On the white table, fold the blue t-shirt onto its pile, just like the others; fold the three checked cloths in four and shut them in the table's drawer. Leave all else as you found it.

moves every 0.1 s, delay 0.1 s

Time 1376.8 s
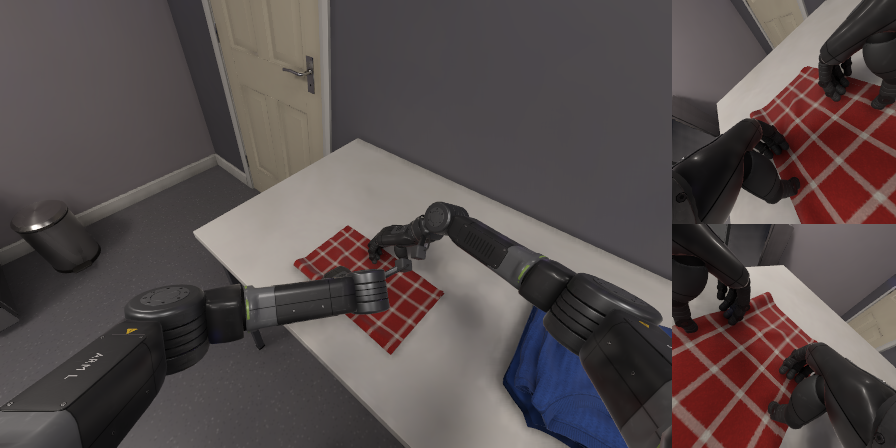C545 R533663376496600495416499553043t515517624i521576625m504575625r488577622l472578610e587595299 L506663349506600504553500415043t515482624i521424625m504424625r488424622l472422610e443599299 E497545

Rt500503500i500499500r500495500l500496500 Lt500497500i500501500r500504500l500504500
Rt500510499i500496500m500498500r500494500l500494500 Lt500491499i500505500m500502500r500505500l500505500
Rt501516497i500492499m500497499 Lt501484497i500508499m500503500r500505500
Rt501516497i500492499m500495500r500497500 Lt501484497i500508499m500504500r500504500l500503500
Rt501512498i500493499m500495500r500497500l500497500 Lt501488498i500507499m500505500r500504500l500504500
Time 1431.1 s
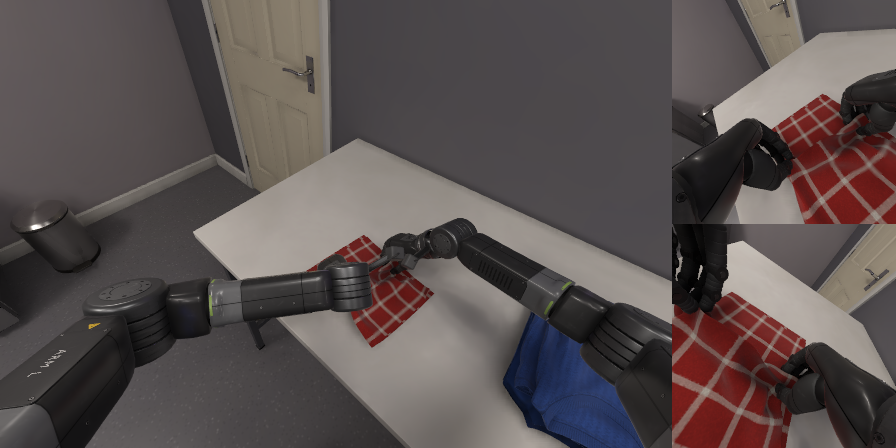C545 R537663370493600495440500580001t516545621i521560625m504561624r488558622l473560609e597599290 L506650348521597512548500412000t516456622i521443625m505444624r488446622l472445609e432596299 E497545

Rl500499500
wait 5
R499497499 L499497499
R499492499499499500500 L499496499
R499489499499498501500 L499495499
R499487499499498501500 L499495499
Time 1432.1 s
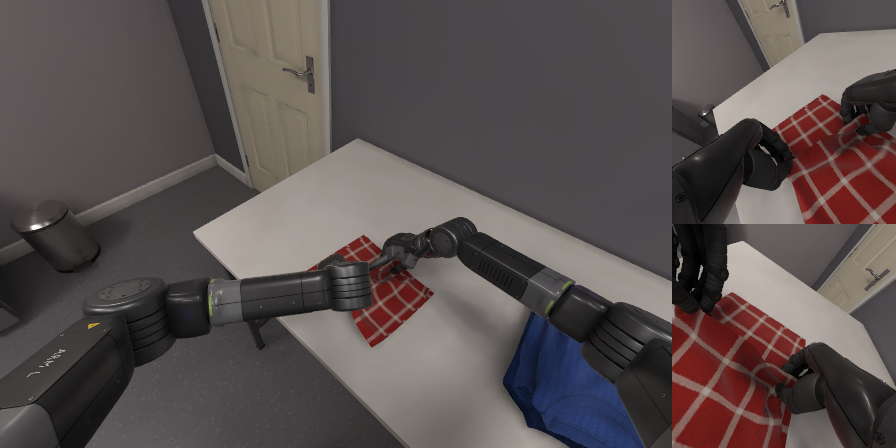C545 R537662370493600495440500580001t516545621i521560625m504561624r488557622l472559609e597599290 L506649348521597512548500412000t516456622i521443625m505444624r488446622l472445609e432596299 E497545

R499487498500498501500 L499495499
R499486499500498500500 L499495499
R499487499499498500500 L499495499
R498487499499498501500 L499495499
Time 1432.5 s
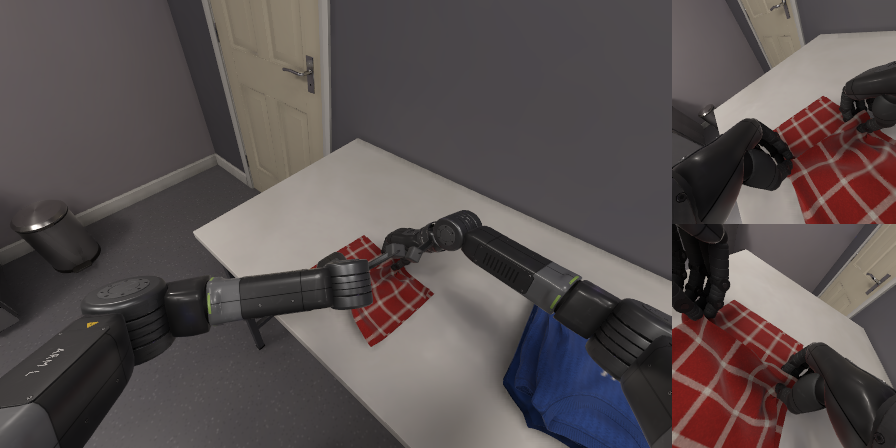C545 R537657370492599494437500578001t516545621i521560625m504561624r488557622l472559609e599597290 L506648348521597512548500412000t516456622i521443625m505444624r488446622l472445609e432596300 E497545

R498488499499498501500 L499495499
R499489499500498501500 L499495499
R499492499
R499496499
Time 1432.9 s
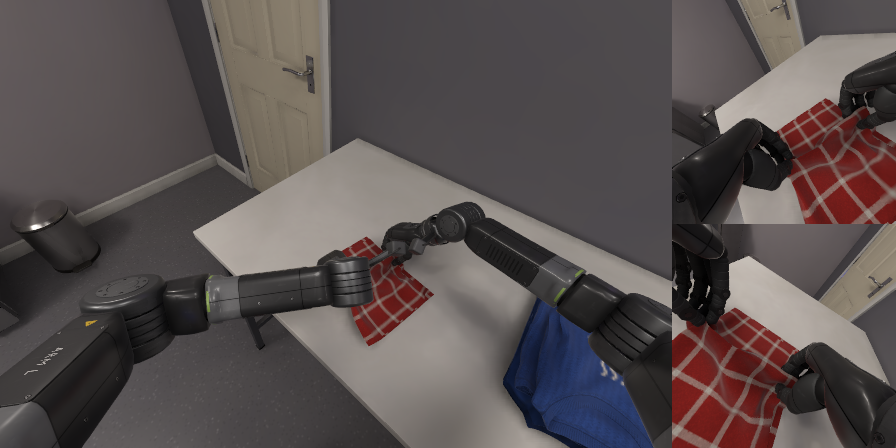C545 R537653370491599492435500576001t516545621i521560625m504561624r488557622l472559609e599595291 L506646348521597512548500412000t516456622i521443625m505444624r488446622l472445609e431595300 E497545

hold
hold
hold
R499490499499499501500e502493504 L499492499499500501500
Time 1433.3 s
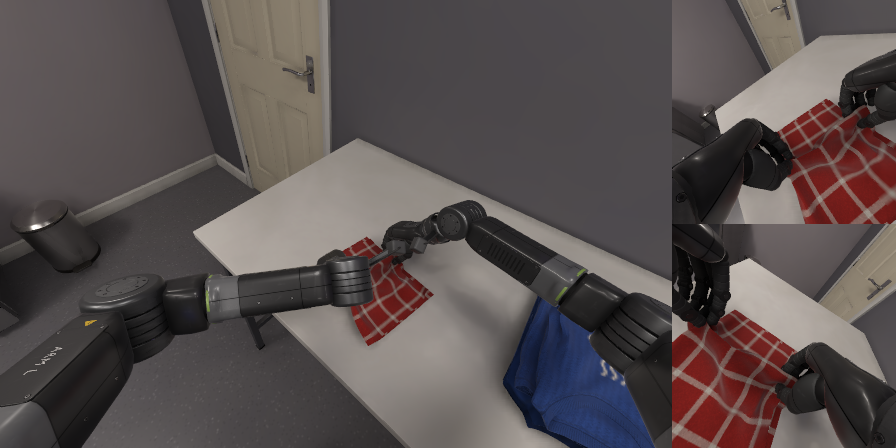C545 R537652370491599493435500576001t516545621i521560625m504560624r488557622l472559609e600595291 L506646348521597512548500412000t516456622i521443625m505444624r488446622l472445609e431595300 E497545

R499482499498498502500 L500484499498500503500
R500477500498498502500 L501479499498500504500e508486509
R500478499497498502500 L500479499498500504500
R500476499 L499479500
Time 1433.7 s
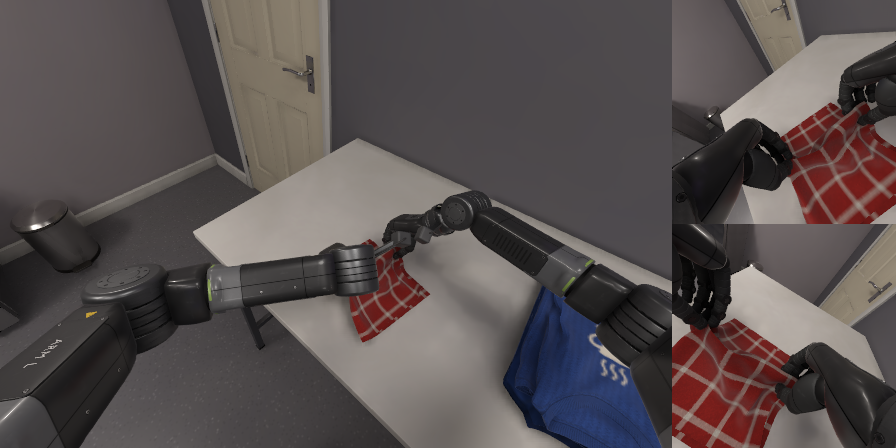C545 R537646370489599490433500574001t517545621i521560625m504560624r488557622l472559609e601592292 L506640348517598509548500412000t516456622i521443625m505444624r488446622l472445609e433592302 E497545

R500476499499500501500 L499479500499501501500
R499475498 L499478499
R499476498500501500500 L498477499500501501500
R500474498500501500500 L498476500
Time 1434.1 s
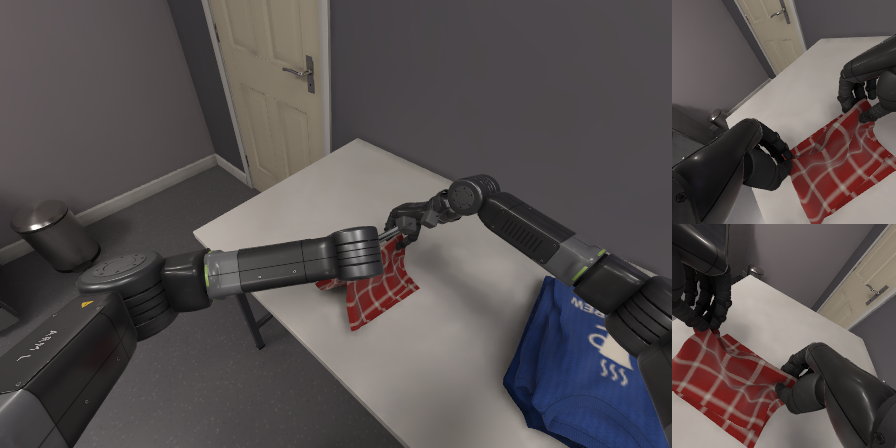C545 R537637369487599488433500574001t517545621i521560625m504560624r488557622l472559609e602589293 L506632348515598508547500412000t516456622i521443625m505444624r488446622l472445609e433588304 E497545

R500475498500502500500 L498476500500502500500
R498475496500503500500 L497476500500503500500e494486505
R496475494500504500500 L493476500500504500500
R494475489500508500500 L489476500500508500500
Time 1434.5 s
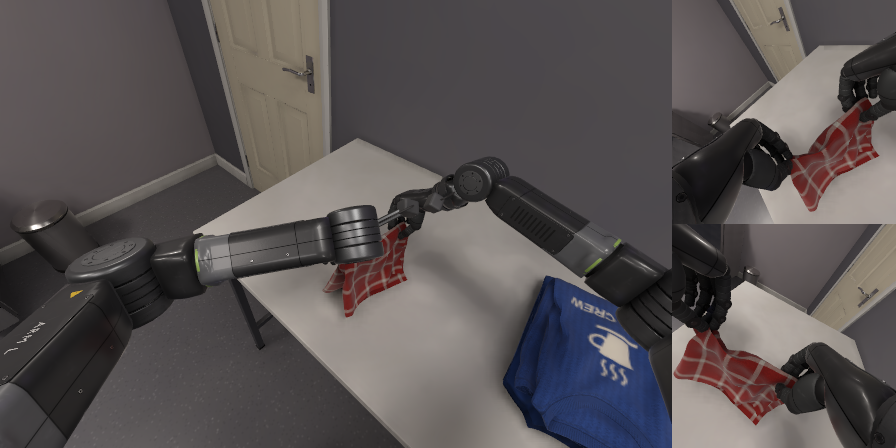C545 R537627369487599489436500576001t517545621i521560625m504560624r488557622l472559609e604585293 L505622348515599508544500410000t516456622i521443625m505444624r488446622l472445609e432584305 E497545

R493475487500511500500 L486476499500512500500
R491476484500513500500 L484477499500514500500
R490478483500513500500 L483478499500513499500
R487482481500513500500 L480481497500513499500
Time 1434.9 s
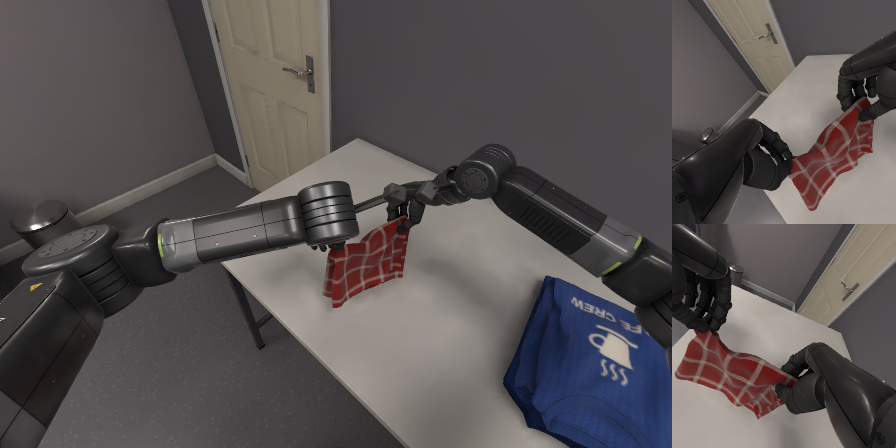C545 R534617364485599491448500586001t516545621i521560625m504560624r488557622l472559609e608582292 L500613349516599505529500404000t516456622i521443625m505444624r488446622l472445609e424578306 E497545

R484485479500513500500t501510496 L478485494500513500500
R480490476500512500500 L476490491500512500500e467491489
R477493474500511500500 L474493489500511500500
R475495473499511500500i500490497 L473495488500511500500
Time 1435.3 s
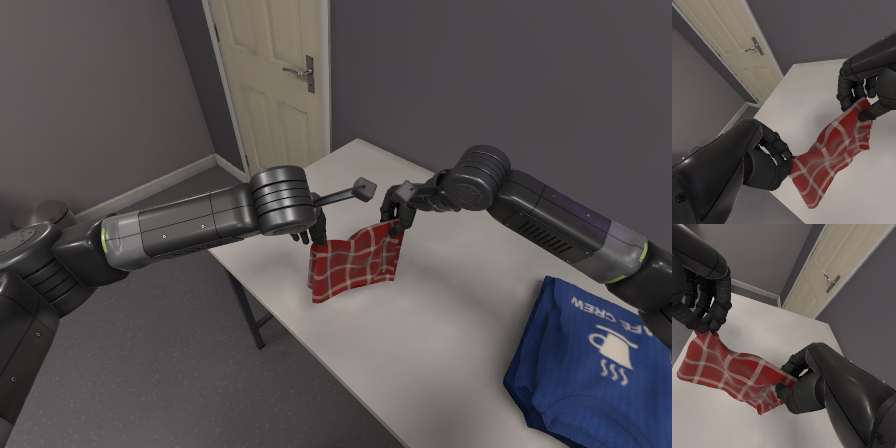C545 R528612355484599494464499593001t516545621i521560625m504561624r488557622l472559609e608582292 L492608346517598502512500401000t516456622i521443625m505444624r488446622l472445609e412575302 E497545

R474495472499511500500 L472495487500511500500
R475496472500511500500e485504510 L473495487500511500500
R477496474500510500500t501511496l500499500 L475496488500510500500
R485497483500507500500 L484497492500507500500
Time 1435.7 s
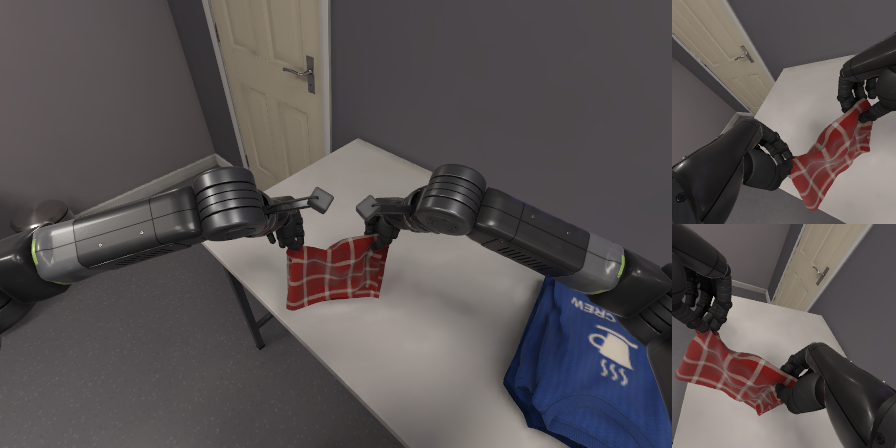C545 R518611345483599497479500598001t516545622i521560625m504561624r488557622l472559609e604584295 L481606341517599500497500400000t516456622i521443625m505444624r488446622l472445609e398573295 E497545

Rm500497499 L494499496
Rt501511495i499489496m500496499r500498499 L500499499
R502499500
hold
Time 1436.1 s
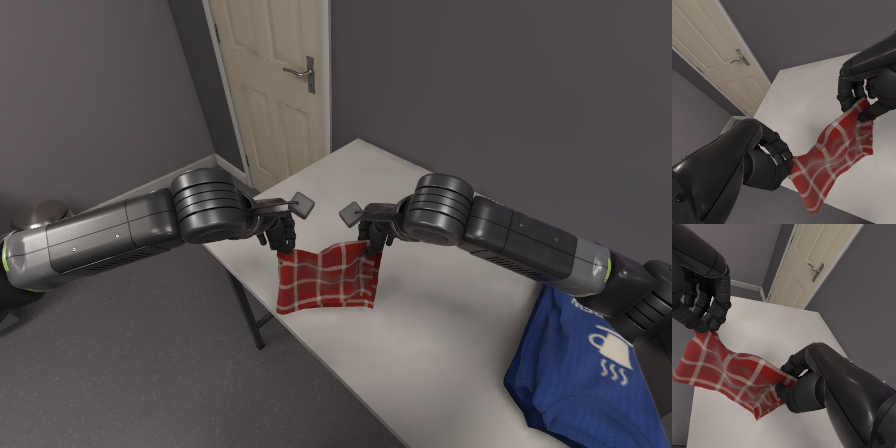C545 R515611342483599497484500599000t516545622i521560625m504560624r488557622l472558609e601585297 L478606340517599499492500400000t516456622i521443625m505444624r488446622l472445609e393573292 E497545

hold
hold
R500499498
hold
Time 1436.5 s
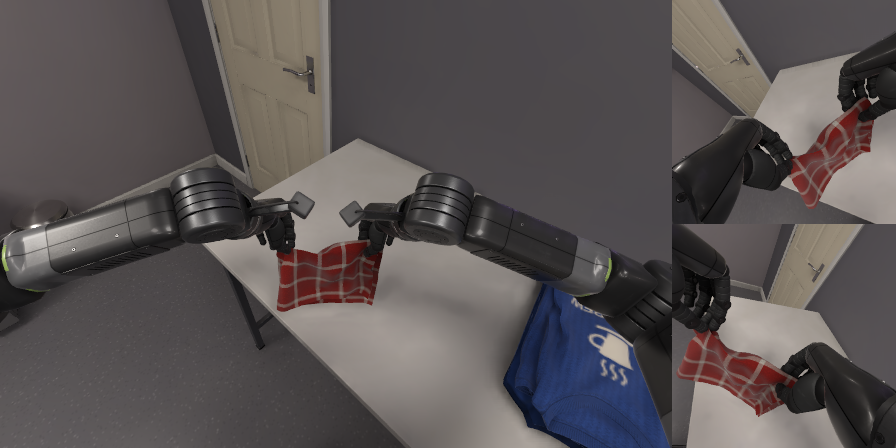C545 R515611342483599497483500599000t516545622i521560625m504560624r487556622l472558609e601585297 L478606340517599499493500400000t516456622i521443625m505444624r488446622l472445609e393573292 E497545

R501499498
hold
hold
hold
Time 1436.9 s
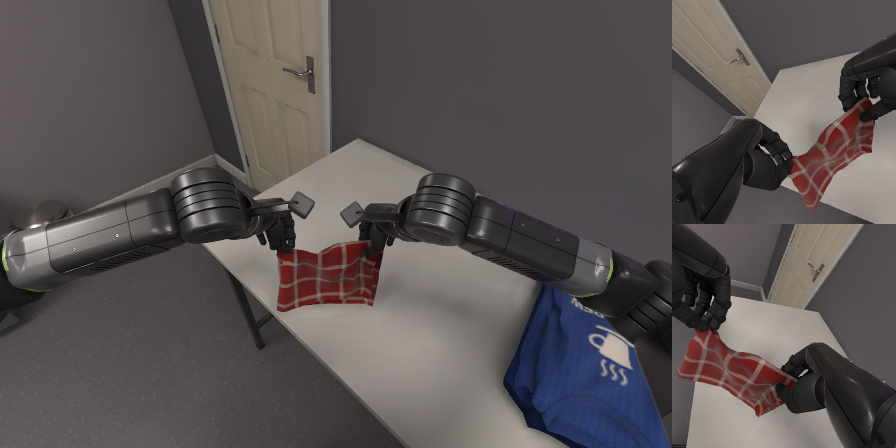C545 R516611342483599497483500599000t516545622i521560625m504560624r487556622l472558609e601585296 L478606340517599499493500400000t516456622i521443625m505444624r488446622l472445609e393573292 E497545

hold
hold
hold
hold
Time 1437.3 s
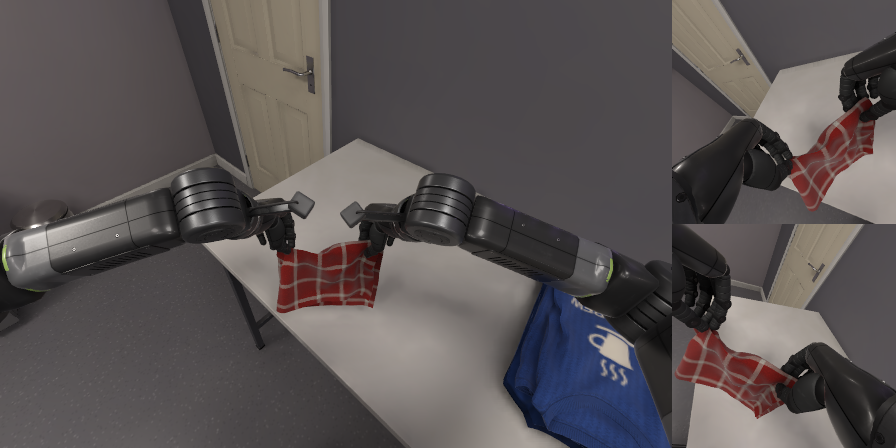C545 R516611342483599497483500599000t516545622i521560625m504560624r487556622l472558609e601585296 L478606340517599499493500400000t516456622i521443625m505444624r488446622l472445609e393573292 E497545

hold
hold
hold
hold
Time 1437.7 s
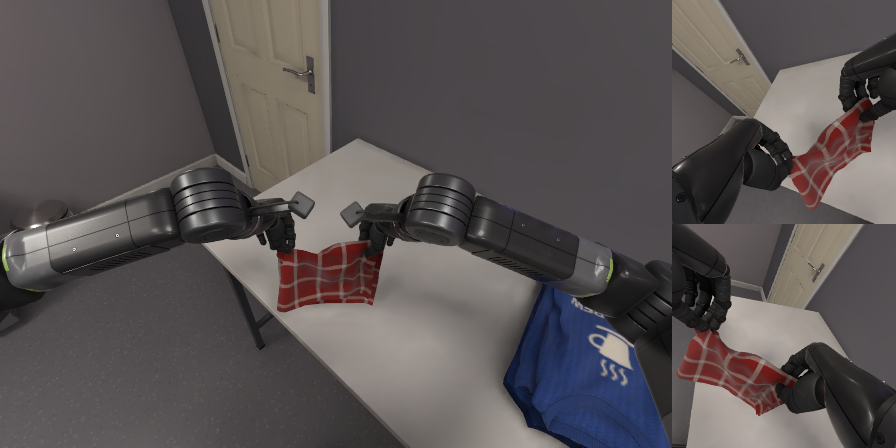C545 R516611342483599497483500599000t516545622i521560625m504560624r487556622l472558609e601585296 L478606340517599499493500400000t516456622i521443625m505444624r488446622l472445609e393573292 E497545

hold
hold
hold
hold
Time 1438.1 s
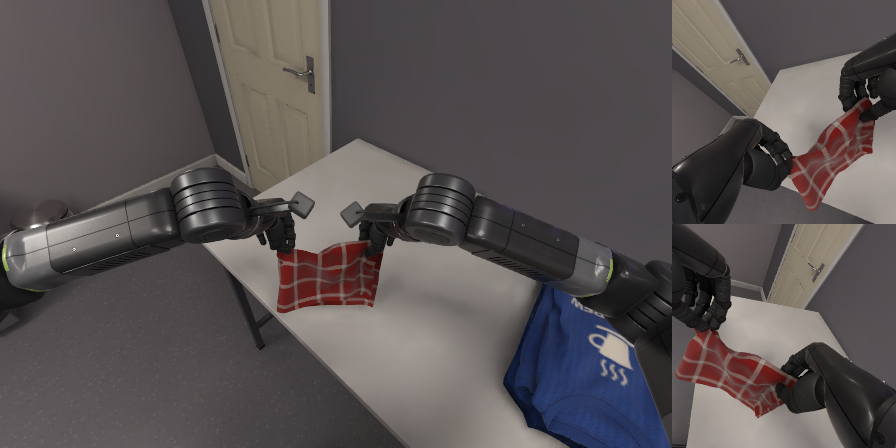C545 R516611342483599497483500599000t516545622i521560625m504560624r487556622l472558609e601585296 L478606340517599499493500400000t516456622i521443625m505444624r488446622l472445609e393573292 E497545

hold
hold
hold
hold
hold
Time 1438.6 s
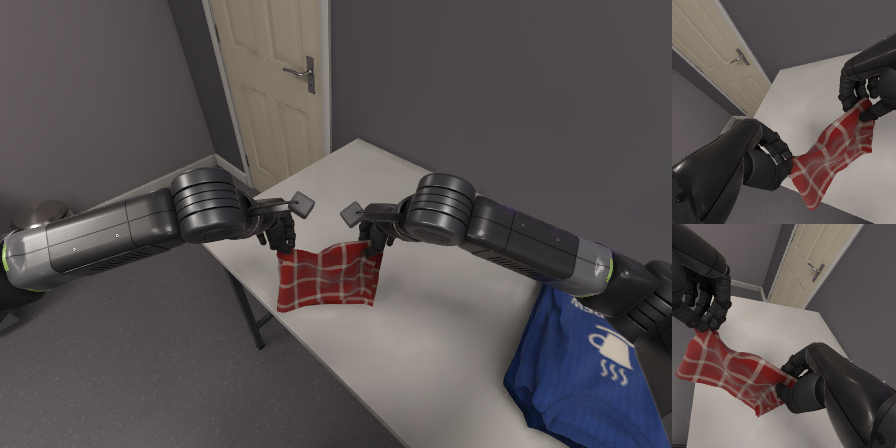C545 R516611342483599497483500599000t516545622i521560625m504560624r487556622l472558609e601585296 L478606340517599499493500400000t516456622i521443625m505444624r488446622l472445609e393573292 E497545

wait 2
B497500497
B491501491
B481503482
B471504472
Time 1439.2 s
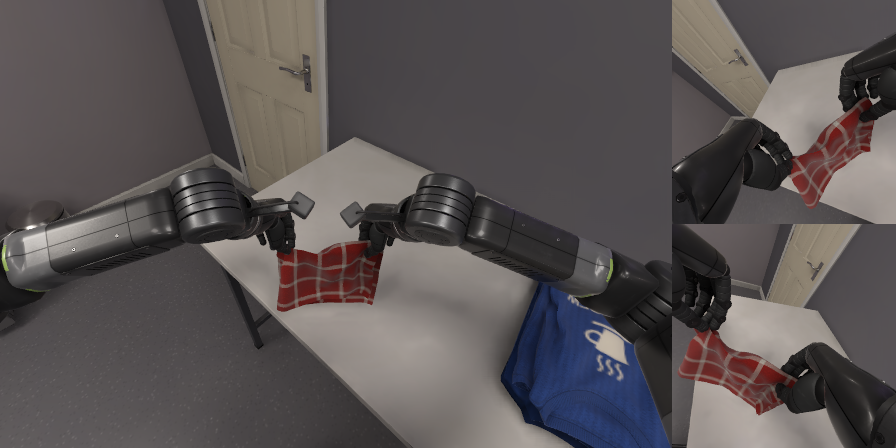C545 R516611341483599497483500599000t516545622i521560625m504560624r487556622l472558609e601585296 L478607340517599499493500400000t516456622i521443625m505444624r488446622l472445609e393573290 E497545

B461505463
B452507455
B445508449
B440510443
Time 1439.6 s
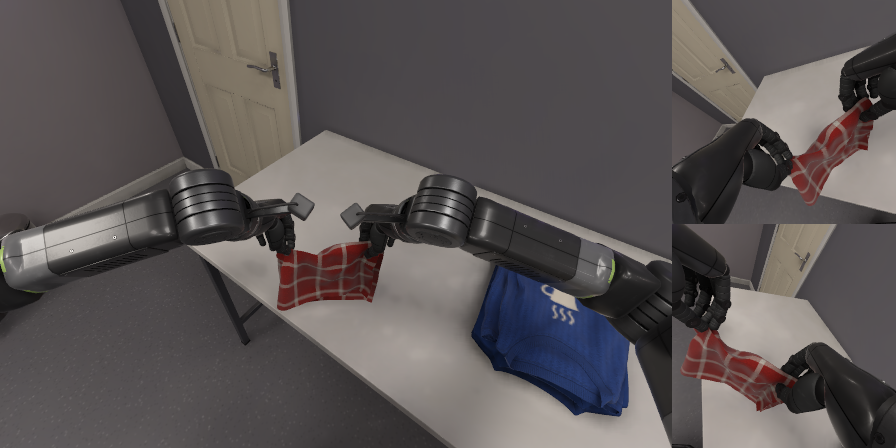C545 R516611341483598497483500599000t516545622i521560625m504560624r487556622l472558609e600585300 L478606339517599499493500400000t516456622i521443625m505444624r488446622l472445609e392573291 E497545

B436511439
B433511436
B430512433
B431512433
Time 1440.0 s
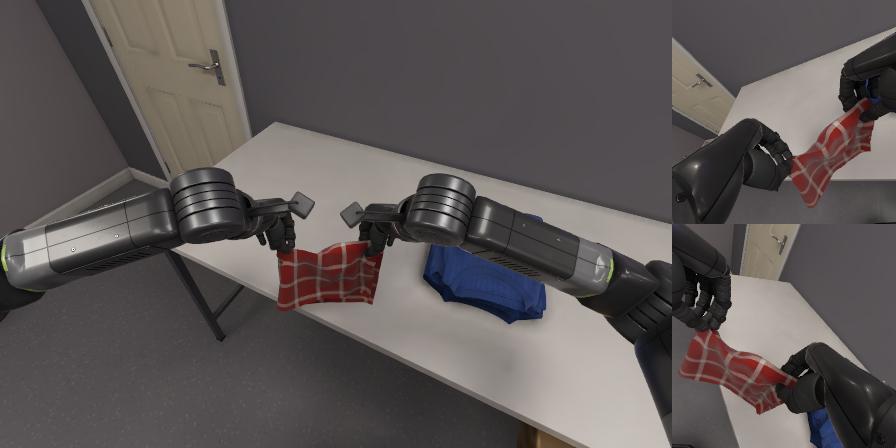C545 R516611341483598497483500599000t516545622i521560625m504560624r487556622l472558609e599585302 L478606340517599499493500400000t516456622i521443625m505444624r488446622l472445609e392573292 E497545

B432512434
B433511436
B438510440
B444509446
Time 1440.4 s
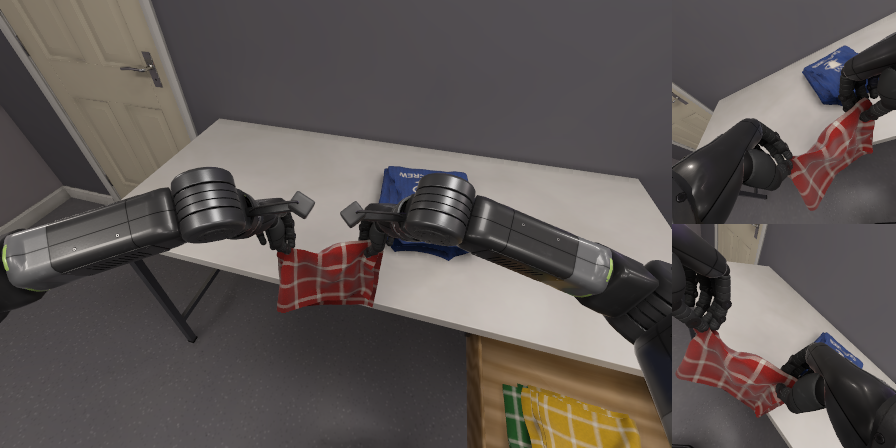C545 R515611342483598497483500599000t516545622i521560625m504560624r487556622l472558609e599585302 L478606340517599499493500400000t516456622i521443625m505444624r488446622l472445609e392573293 E497545

B450508452
B458506460
B466505468
B475503476
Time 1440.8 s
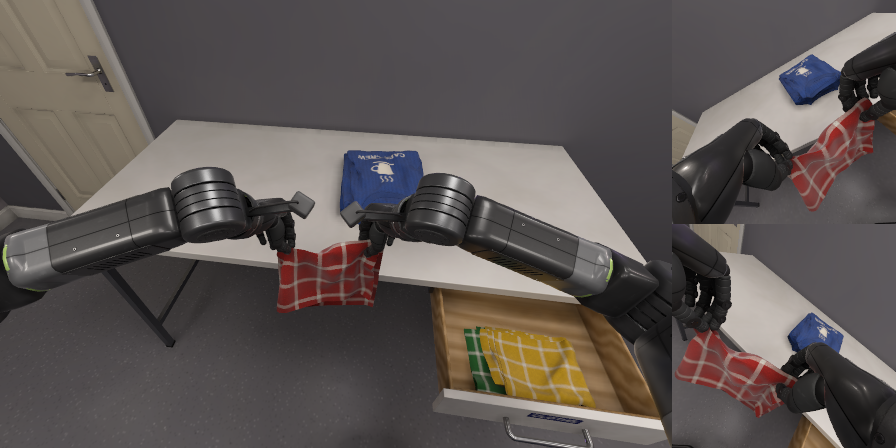C545 R516610342483598498483500599000t516545622i521560625m504560624r487556622l472558609e600585301 L478606341517599499493501400000t516456622i521443625m505444624r488446622l472445609e393573294 E497545

B485502485
B495500494
B498495499
B498487499
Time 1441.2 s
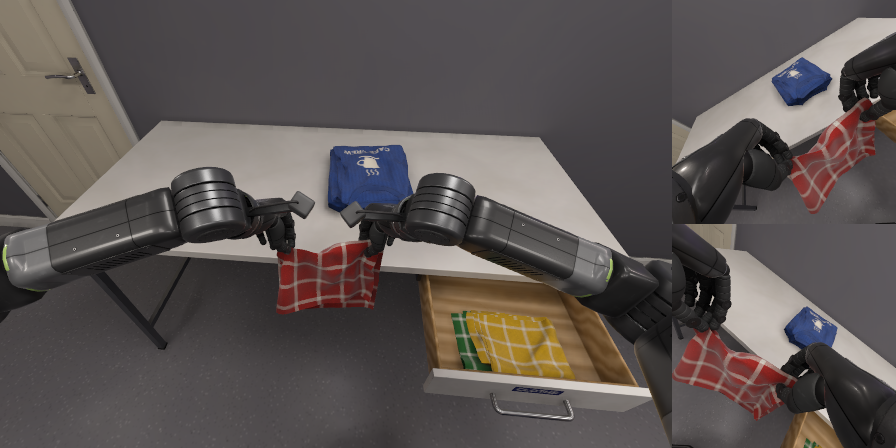C545 R516610342483599498483500599000t516545622i521560625m504560624r487556622l472558609e601585298 L478606341517599499493501400000t516456622i521443625m505444624r488446622l472445609e393573293 E497545

B496478496
B495469494
B493461493
B491454492
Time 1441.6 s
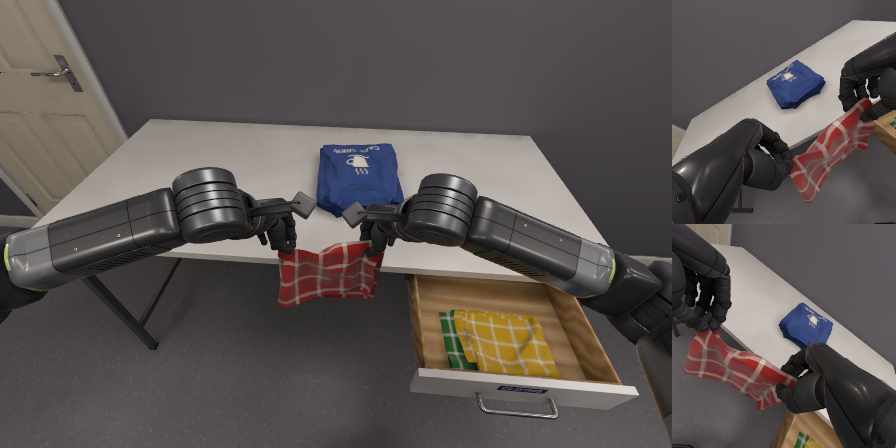C545 R517611342483599497483500599000t516545622i521560625m504560624r487556622l472558609e601585296 L479606340517598499493500400000t516456622i521443625m505444624r488446622l472445609e393573292 E497545

B489449491
B489443490
B488440489
B487436488
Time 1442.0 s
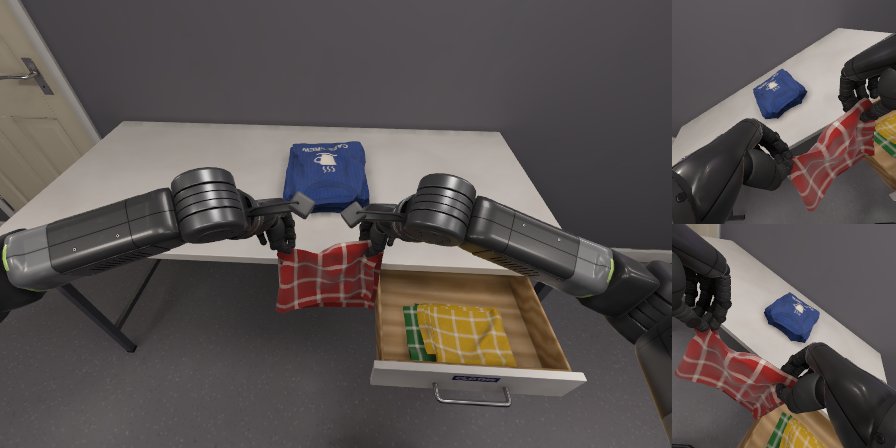C545 R516611342483599497483500599000t516545622i521560625m504560624r487556622l472558609e598585297 L478606340517598499493500400000t516456622i521443625m505444624r488446622l472445609e391573292 E497545

B487433488
B487433488
B487433488
B487433488
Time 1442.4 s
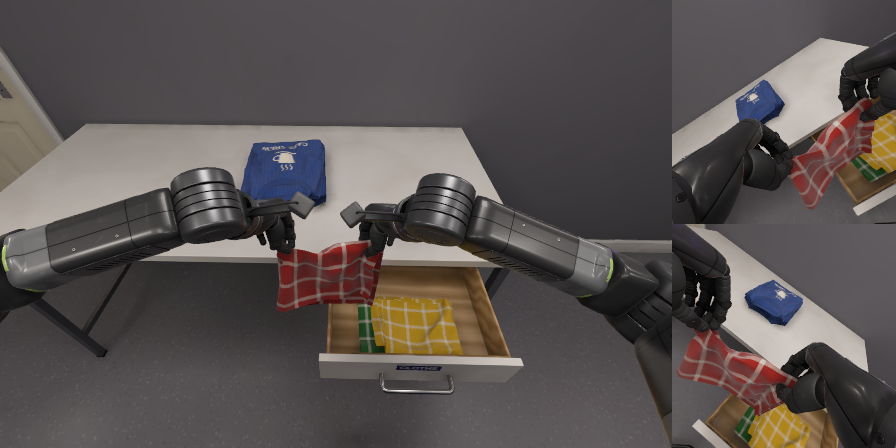C545 R516611342483599497483500599000t516545622i521560625m504560624r487556622l472558609e597585297 L478606340517599499493500400000t516456622i521443625m505444624r488446622l472445609e389573291 E497545

B487436488
B488439489
B489443490
B490449491
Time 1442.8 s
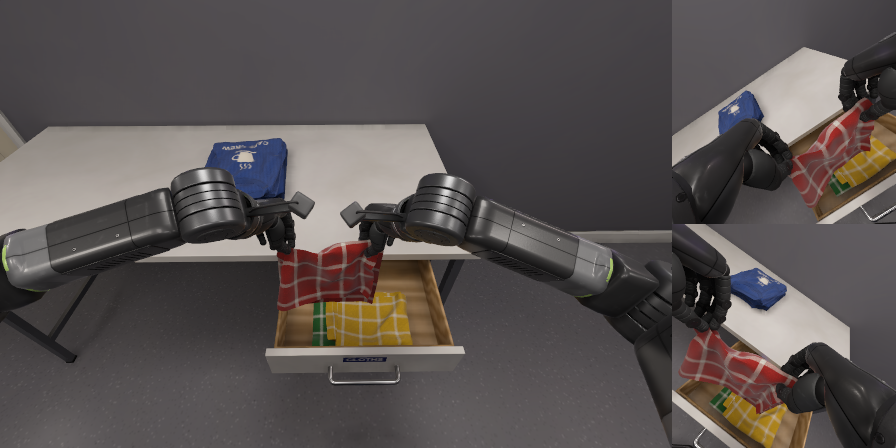C545 R515611342483598497483500599000t516545622i521560625m504560624r487556622l472558609e597585297 L478606340517599499493500400000t516456622i521443625m505444624r488446622l472445609e390573292 E497545

B491456492
B493463493
B495471495
B496479496
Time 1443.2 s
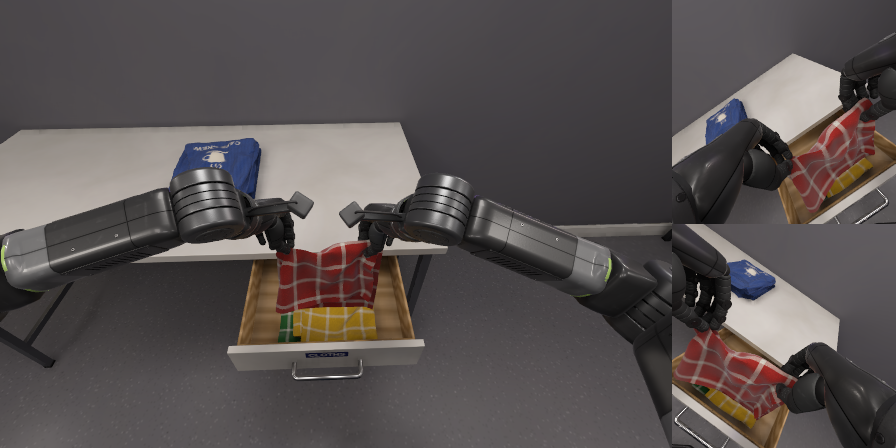C545 R515611342483598497483500599000t516545622i521560625m504560624r487556622l472558609e598585297 L477606340517599499493500400000t516456622i521443625m505444624r488446622l472445609e390573292 E497545

B497487498
hold
hold
hold
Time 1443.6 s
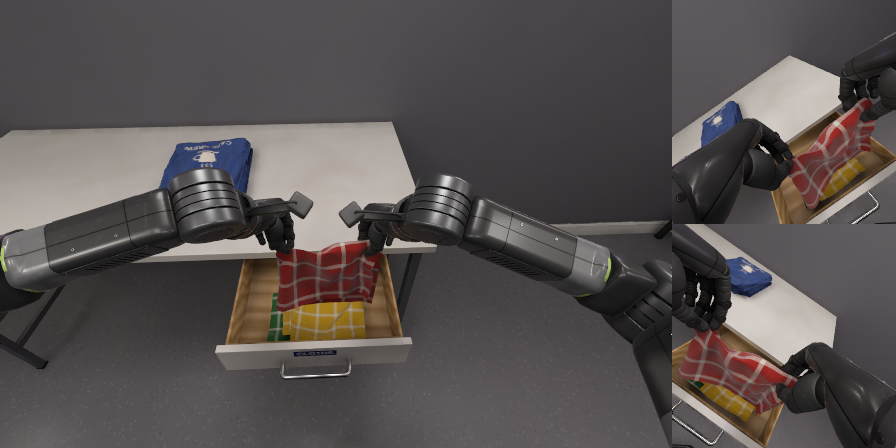C545 R515611342483598497483500599000t516545622i521560625m504560624r487556622l472558609e600585297 L477606340517599499493500400000t516456622i521443625m505444624r488446622l472445609e392573291 E497545

hold
hold
hold
hold
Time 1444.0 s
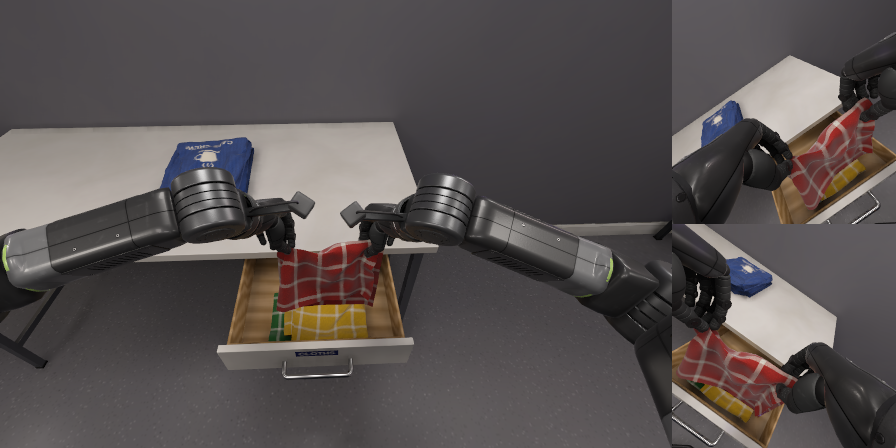C545 R516611342483599497483500599000t516545622i521560625m504560624r487556622l472558609e601585296 L478606340517599499493500400000t516456622i521443625m505444624r488446622l472445609e394573292 E497545

hold
hold
hold
E503510
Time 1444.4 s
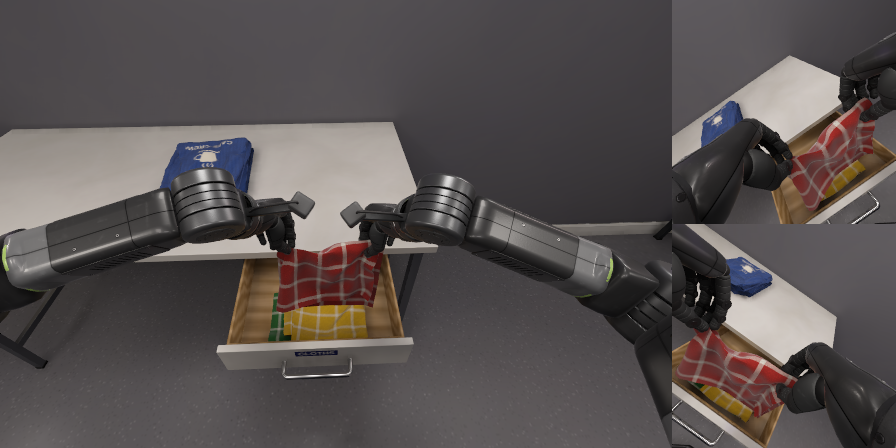C545 R516611342483599497483500599000t516545622i521560625m504560624r487556622l472558609e601585296 L478606340517599499493500400000t516456622i521443625m505444624r488446622l472445609e393573292 E497545

E507530
E511549
E512552
E509537
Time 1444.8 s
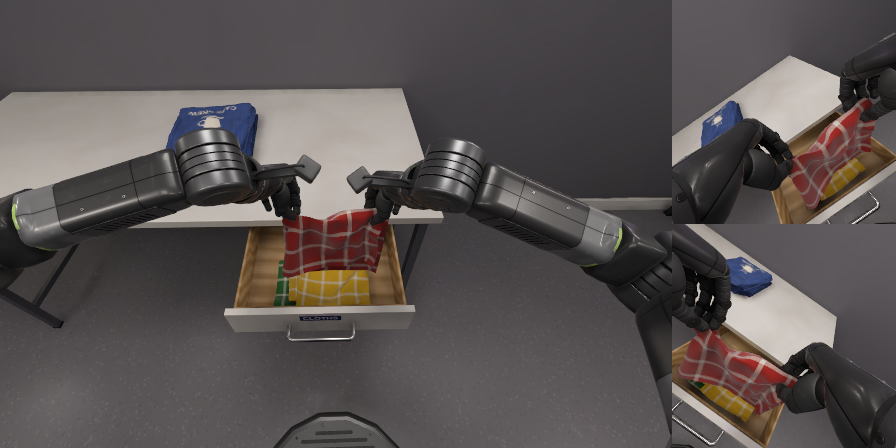C552 R519608343483599498486500599000t516545622i521560625m504560624r487556622l472558609e603583295 L481604342517599499490500401000t516456622i521443625m505444624r488446622l472445609e395570296 E499552

hold
hold
hold
hold
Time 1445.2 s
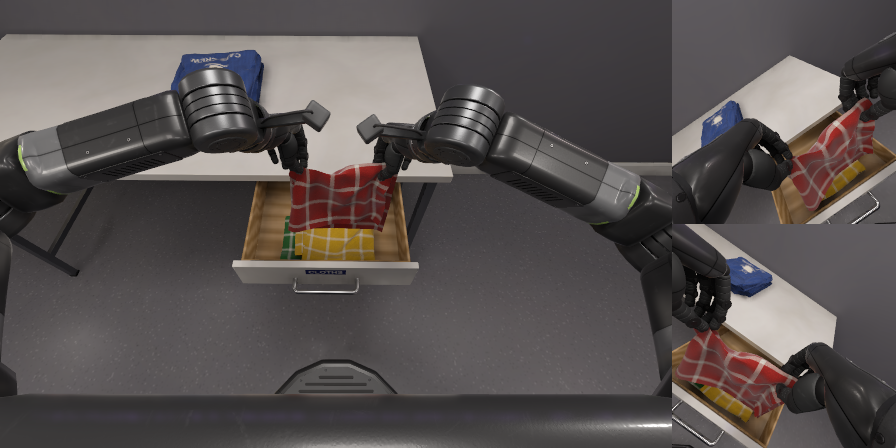C557 R521606344483599498488500599000t516545622i521560625m504560624r487556622l472558609e605581294 L484602344517599498487500401000t516456622i521443625m505444624r488446622l472445609e397568300 E500557

hold
hold
R498508489 L498509489
R495518479 L495518479
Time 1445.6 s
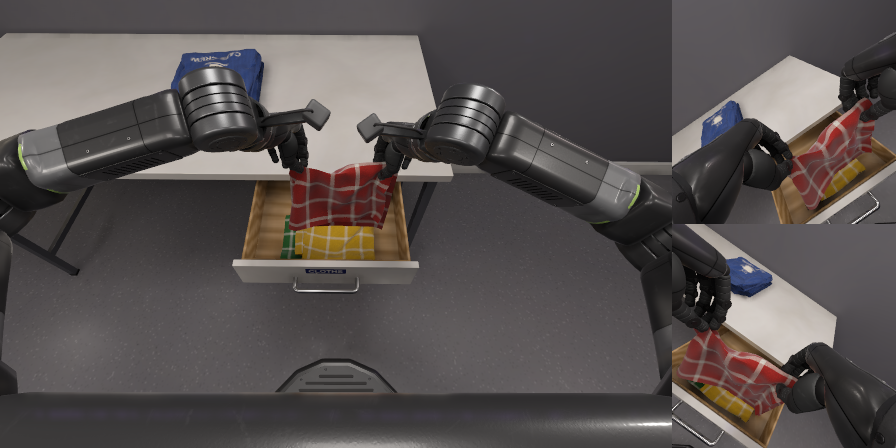C557 R521606344483599498488500599000t516545622i521560625m504560624r487556622l472558609e605581294 L484602344517599498487500401000t516456622i521443625m505444624r488446622l472445609e397568300 E500557

R493524473500501500500 L493524473
R493524473 L493524473500499500500
R493524474500501500500 L494524474
R494523475 L494524475
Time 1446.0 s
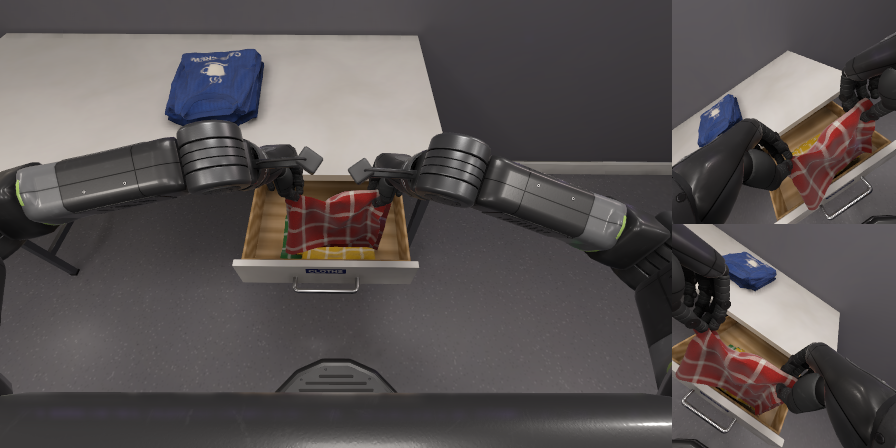C557 R519616334483599498489500599000t516545622i521560625m504560624r487556622l472558609e605586291 L481612334517599498488500401000t516456622i521443625m505444624r488446622l472445609e393573295 E500557

R494523475 L495524475499500500500
R496524477499501500500 L496524476
R497524479498501500500 L497524479498500500500e495509490
R499524481497500500500 L499524481497500500500
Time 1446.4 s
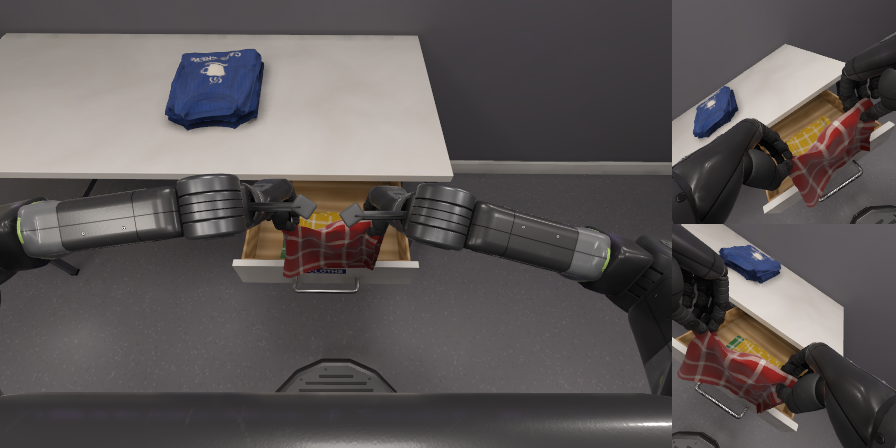C557 R517626324483598497491501600000t516545622i521560625m504560624r487556622l472558609e604593286 L479622325517598497488499401000t516456622i521443625m505444624r488446622l472445609e390579290 E500557

R500523482497500500500e502507491 L500523483496500500500
R500524483496500499500 L500524483496500501500
R500523486496500499500 L500523486496500501500
R500522489497500500500 L500521489497500500500
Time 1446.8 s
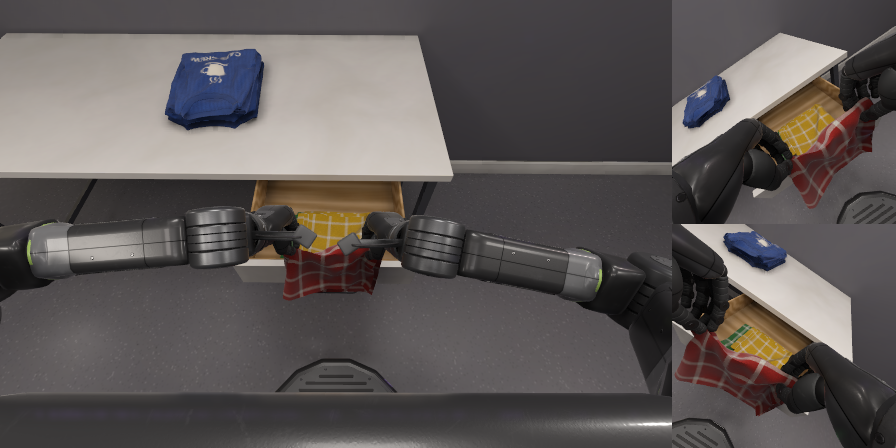C557 R517636317484598493491506599000t516545622i521560625m504560624r487556622l472558609e605597282 L479632318516598492488494401000t516456622i521443625m505444624r488446622l472445609e389583287 E500557

R500518496498500500500 L500517496498500500500
R500513503 L500513503
R500509511 L500510512
R501507516 L500507517
